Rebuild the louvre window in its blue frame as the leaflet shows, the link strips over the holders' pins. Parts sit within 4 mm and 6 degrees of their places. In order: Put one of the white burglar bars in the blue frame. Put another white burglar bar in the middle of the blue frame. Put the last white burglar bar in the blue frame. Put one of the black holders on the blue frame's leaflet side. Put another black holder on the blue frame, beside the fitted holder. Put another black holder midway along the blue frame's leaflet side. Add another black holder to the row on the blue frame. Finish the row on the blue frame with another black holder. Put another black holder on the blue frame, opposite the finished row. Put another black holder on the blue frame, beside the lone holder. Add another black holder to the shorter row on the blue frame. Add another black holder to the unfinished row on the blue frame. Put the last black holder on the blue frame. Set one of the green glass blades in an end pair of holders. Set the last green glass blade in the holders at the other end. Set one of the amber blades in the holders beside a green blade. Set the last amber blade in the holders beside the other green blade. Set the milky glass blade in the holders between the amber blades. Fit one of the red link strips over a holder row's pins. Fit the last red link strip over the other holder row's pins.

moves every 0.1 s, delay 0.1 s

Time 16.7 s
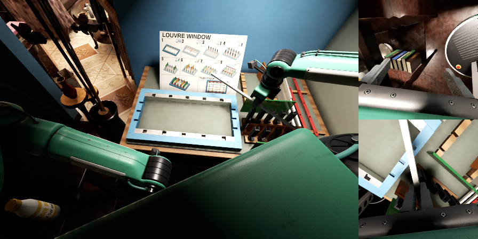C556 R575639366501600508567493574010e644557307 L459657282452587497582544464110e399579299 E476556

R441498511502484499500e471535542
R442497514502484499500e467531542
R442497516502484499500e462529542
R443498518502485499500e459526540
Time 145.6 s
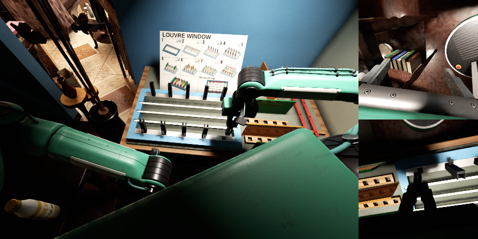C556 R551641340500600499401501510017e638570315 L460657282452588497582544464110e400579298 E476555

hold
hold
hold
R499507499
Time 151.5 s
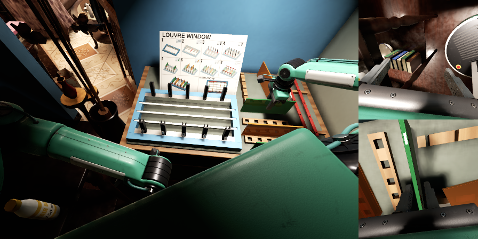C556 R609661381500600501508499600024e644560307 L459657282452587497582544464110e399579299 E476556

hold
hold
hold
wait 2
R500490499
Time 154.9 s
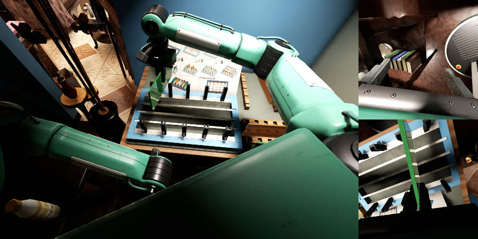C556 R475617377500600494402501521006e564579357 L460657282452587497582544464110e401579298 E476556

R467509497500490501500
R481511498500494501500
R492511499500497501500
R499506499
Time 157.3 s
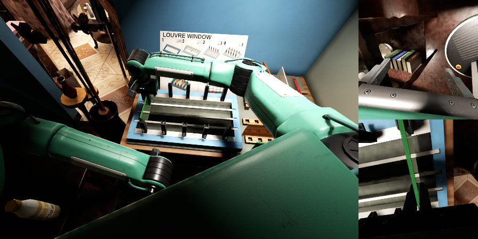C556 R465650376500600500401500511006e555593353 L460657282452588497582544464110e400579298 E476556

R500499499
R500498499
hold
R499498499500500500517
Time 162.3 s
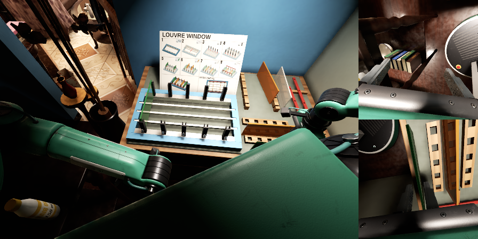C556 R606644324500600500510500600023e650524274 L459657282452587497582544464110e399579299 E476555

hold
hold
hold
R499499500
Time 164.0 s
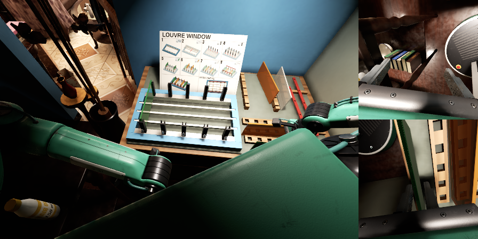C556 R606660324500600500510500599023e650534285 L459657282452587497582544464110e399579299 E476556

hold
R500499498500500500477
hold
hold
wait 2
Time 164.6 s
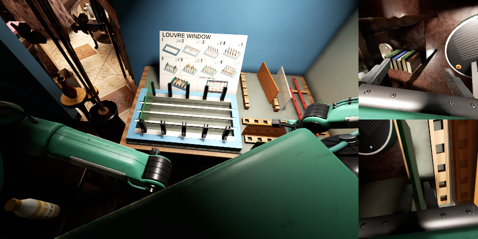C556 R606660324500600500510500599006e650534285 L459657282452587497582544464110e399579299 E476556

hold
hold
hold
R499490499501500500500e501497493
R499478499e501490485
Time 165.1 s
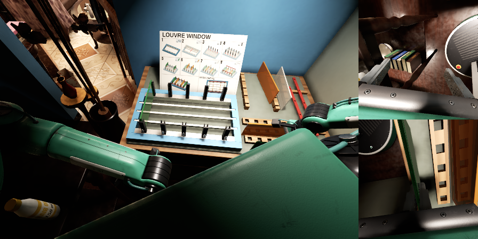C556 R606659324500600500510500599006e651533284 L459657282452587497582544464110e399579299 E476556

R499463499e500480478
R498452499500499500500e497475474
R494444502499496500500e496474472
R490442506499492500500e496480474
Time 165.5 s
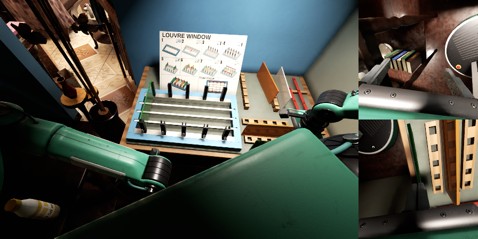C556 R604636326500600500506500600000e650522272 L459657282452587497582544464110e399579299 E476556

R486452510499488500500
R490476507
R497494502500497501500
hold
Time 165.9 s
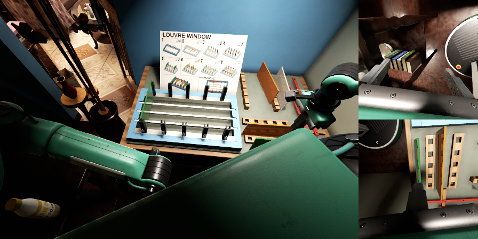C556 R602627328500600499497501600000e649519268 L459657282452587497582544464110e399579299 E476556

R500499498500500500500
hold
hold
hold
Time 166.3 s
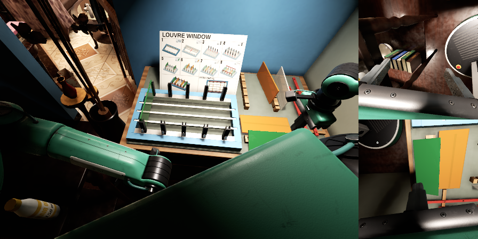C556 R602627328500600499497501600000e649519268 L459657282452587497582544464110e399579299 E476556

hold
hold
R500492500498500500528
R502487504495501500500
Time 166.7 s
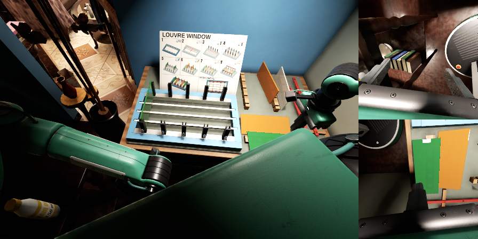C556 R602625328500600498497502600004e649519268 L459657282452587497582544464110e399579299 E476556

R505488512488502500500
R507491520482504501500
R508498525478505501500
R508505525477504501500
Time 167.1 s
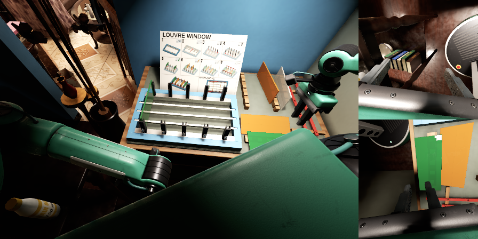C556 R605623338498595469503531595028e650528280 L459657282452587497582544464110e399579299 E476556

R506518521479503500500
R505531517482503500500
R504543512487502499500
R503550508491501499500
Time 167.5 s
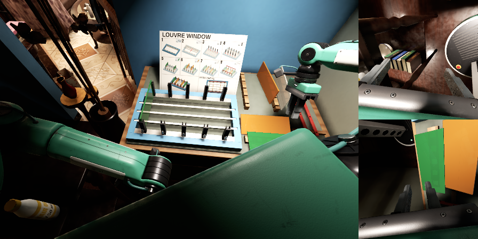C556 R607638345496584447506554584028e648547299 L459657282452587497582544464110e399579298 E476556

R502552505495501499500
R501550503498501499500
R500543500
R500535499500500500500
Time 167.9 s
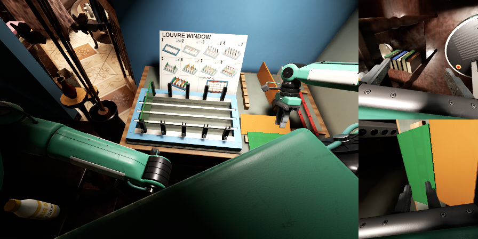C556 R608657347495582443507557582028e644561307 L459657282452587497582544464110e399579298 E476556

R500524499
R500515498
R500506498
hold
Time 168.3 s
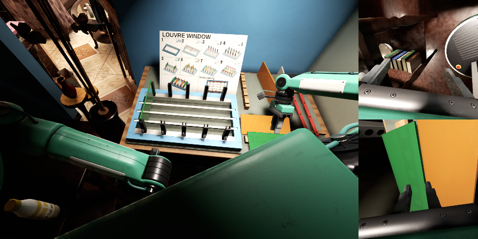C556 R608665347495582443507558581028e642566309 L459657282452587497582544464110e399579298 E476556

hold
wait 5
R499500498
R499502497
R499503496501499499500
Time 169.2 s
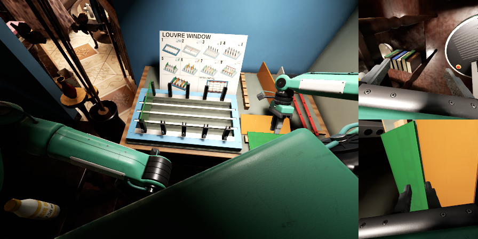C556 R608666346495582443507557582028e642566309 L459657282452587497582544464110e399579299 E476556

R499504496
R499504496
R499502495
R499500495
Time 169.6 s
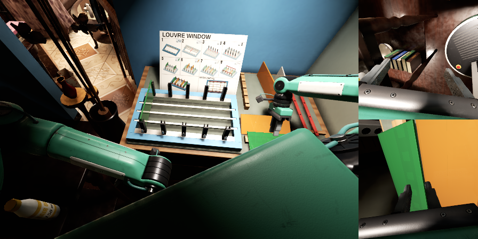C556 R608667345496582444507557582028e642566309 L459657282452587497582544464110e399579299 E476556

R499499494
R499499493
R499499494
hold
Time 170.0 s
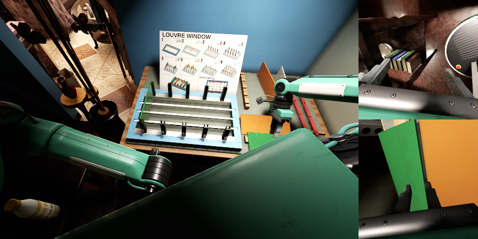C556 R608667343496583444507556582028e643565308 L459657282452587497582544464110e399579299 E476556

R500499499
R500499501
hold
hold
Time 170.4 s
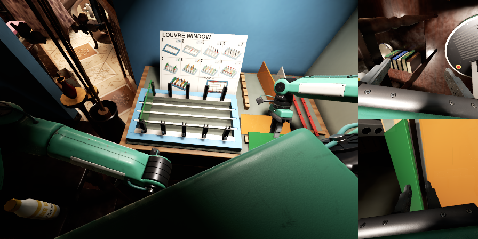C556 R608668344496582444507557582028e643565308 L459657282452587497582544464110e399579299 E476556

hold
hold
R499499496
R499499494
R499500493
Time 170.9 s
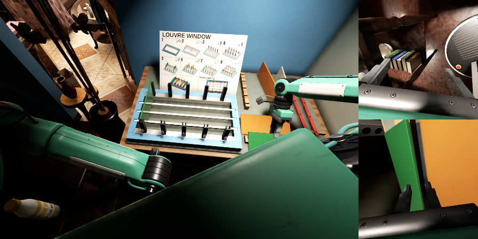C556 R608668343496582444507557582028e643565308 L459657282452587497582544464110e399579299 E476556

R499500493
R499501494
R500501496
R500500497
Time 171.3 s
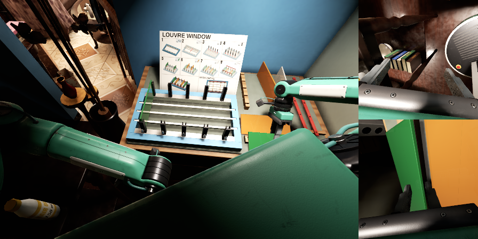C556 R607668341496582444507557582028e643564308 L459657282452587497582544464110e399579299 E476556

hold
hold
R500498499500500500497
hold
R499499499500500500497
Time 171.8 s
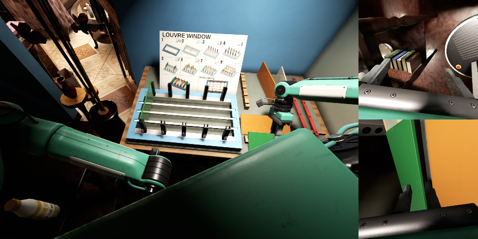C556 R608668341496582443507557582025e643564308 L459657282452587497582544464110e399579299 E476556

hold
R499499498500500500497
hold
R500498499500500500497
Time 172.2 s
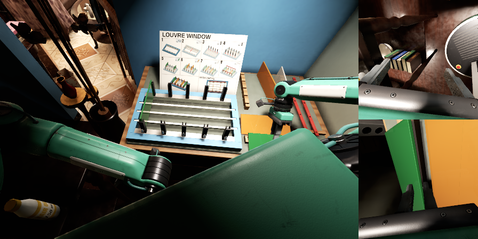C556 R607669341496582443507557582019e643564308 L459657282452587497582544464110e399579299 E476556

hold
R500499499500500500497
hold
hold
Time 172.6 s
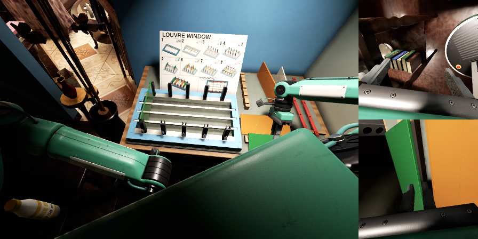C556 R608668341496582443507557582016e643565308 L459657282452587497582544464110e399579299 E476556

R499497499
R499495499
R499492499
R499490498501500500497
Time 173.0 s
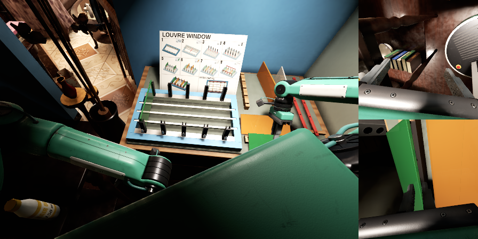C556 R607667341496582443507557582015e643564307 L459657282452587497582544464110e399579299 E476556

R499489496
R499488494501500500497
R499488492
R499488492500500500497
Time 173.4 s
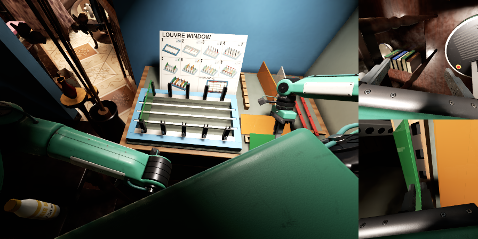C556 R607663339496582444507557582010e645559305 L459657282452587497582544464110e399579299 E476556

R499488491
R499489491
R499491491
R499492491
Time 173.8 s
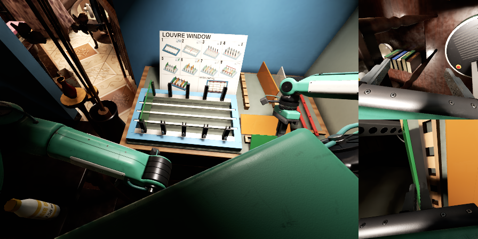C556 R607659335496582443507557582007e646555304 L459657282452587497582544464110e399579299 E476556

R499493493500499500497
R499494495
hold
R500498500501500501507
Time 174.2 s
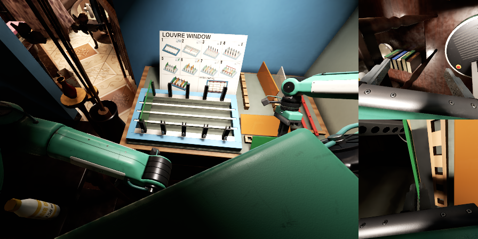C556 R607657333496582443507557582006e646553303 L459657282452587497582544464110e399579299 E476556

R500498500
hold
R499498499500499500500
hold
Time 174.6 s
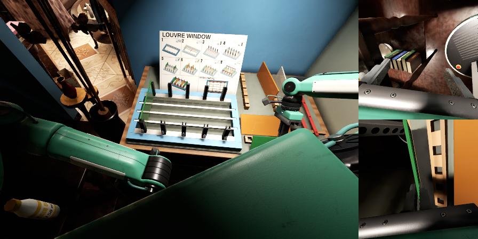C556 R607657333496582443507557582006e646553303 L459657282452587497582544464110e399579299 E476556

hold
R500493500502499500490
R500489500505499500500
R500487496514500499500
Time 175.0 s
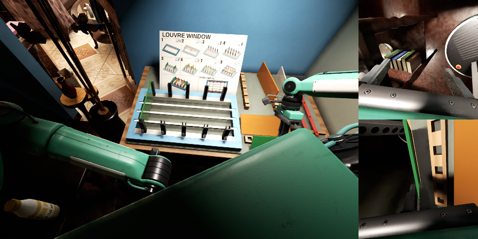C556 R607655333496584446507554584006e647550301 L459657282452587497582544464110e399579298 E476556

R499487491523500498500e507459473
R499489487529500497500e505452468
R499491487531500497500
R499493489525500498500
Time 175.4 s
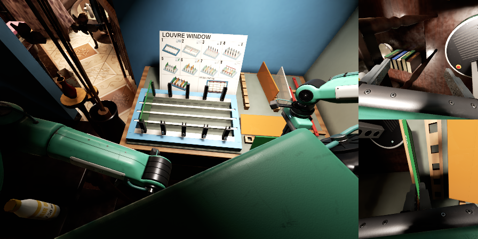C556 R607651330500599485508515599006e649530289 L459657282452587497582544464110e399579299 E476555

R498495492516500499500
R499498496507500500500
R499498498
hold
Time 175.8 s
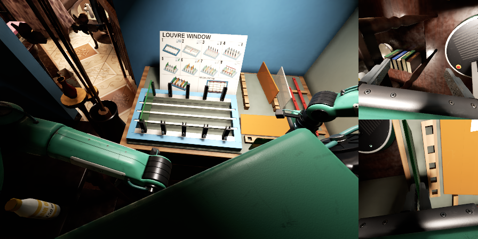C556 R606651328500600500508500600006e648525285 L459657282452587497582544464110e399579299 E476556

hold
hold
hold
R500499498
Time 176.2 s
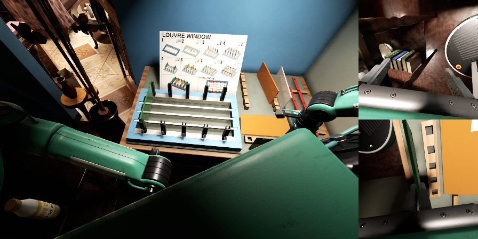C556 R606650328501600500508500600006e648525285 L459657282452587497582544464110e399579299 E476556

hold
R499498498
hold
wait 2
R500500499
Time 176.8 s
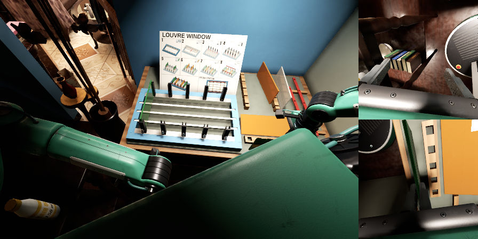C556 R606651328501600500508500600006e648525285 L459657282452587497582544464110e399579299 E476556

R500501499
R499501498
R499500498
hold
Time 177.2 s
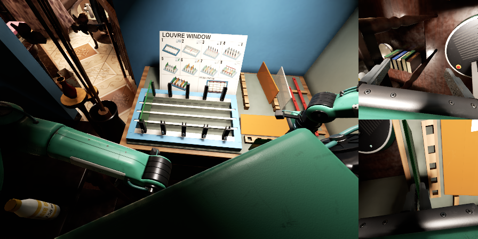C556 R606652328500600500508500600006e648525286 L459657282452587497582544464110e399579299 E476556

R500500499500500500510
hold
hold
R499499498
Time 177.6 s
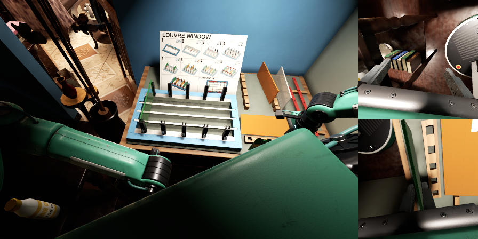C556 R606652328500600500508500600016e648525286 L459657282452587497582544464110e399579299 E476556

hold
R500503497
R501507497
R501511498
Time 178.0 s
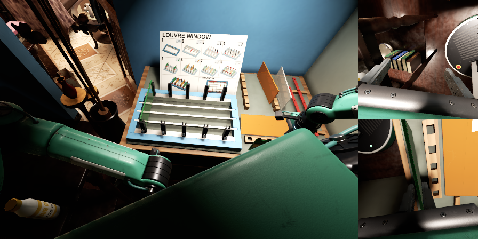C556 R607654327500600500508500600016e648526287 L459657282452587497582544464110e399579299 E476556

R500513499
R500512499
R500509498
R499504498
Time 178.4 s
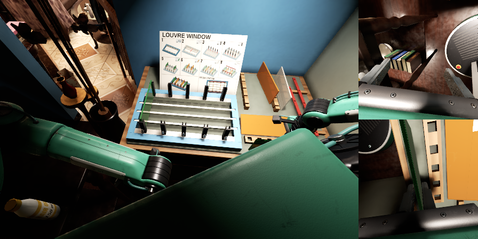C556 R607659327500600500508500600016e648530289 L459657282452587497582544464110e399579299 E476556

R499501498
hold
hold
R499499499501500500484
hold
